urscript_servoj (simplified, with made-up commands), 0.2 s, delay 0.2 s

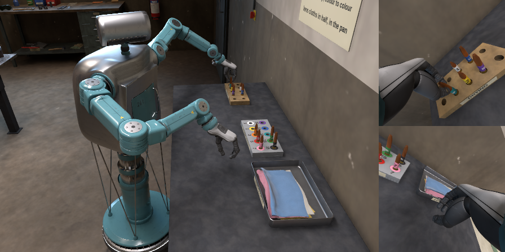R joints 85 33 -85 103 41 -77 73, 571 -115 122, 7 0 -100, 100 0 7, 20, tips 15 29 124, 21 64 125, 4 64 125. L joints 43 108 -73 88 105 -14 5, 352 691 88, 7 4 -100, -91 -41 -8, 2, tips 15 -33 124, 17 -57 125, 7 -44 63. Torso joints 312. Base. Camera 825 -1049 846, -35 78 -52, 92 39 -3
right: servoj([1.4897, 0.5753, -1.4795, 1.7924, 0.7204, -1.3469, 1.2797])
right: rq_move(201)
right: set_thumb([0.015, 0.029, 0.124])
right: set_index([0.021, 0.064, 0.125])
right: set_middle([0.004, 0.064, 0.125])
left: servoj([0.7513, 1.8907, -1.2781, 1.5417, 1.8371, -0.2511, 0.0786])
left: rq_move(249)
left: set_thumb([0.015, -0.033, 0.124])
left: set_index([0.017, -0.057, 0.125])
left: set_middle([0.007, -0.044, 0.063])
set_torso([0.312])
set_base([0.000, 0.000, 0.0000])

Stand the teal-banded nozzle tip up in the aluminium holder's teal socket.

right: set_middle([0.004, 0.064, 0.126])
left: servoj([0.7703, 1.9334, -1.2408, 1.5668, 1.8500, -0.3091, 0.0715])
left: rq_move(255)
left: set_thumb([0.017, -0.047, 0.119])
left: set_index([0.019, -0.043, 0.119])
set_base([0.000, 0.000, 0.0001])
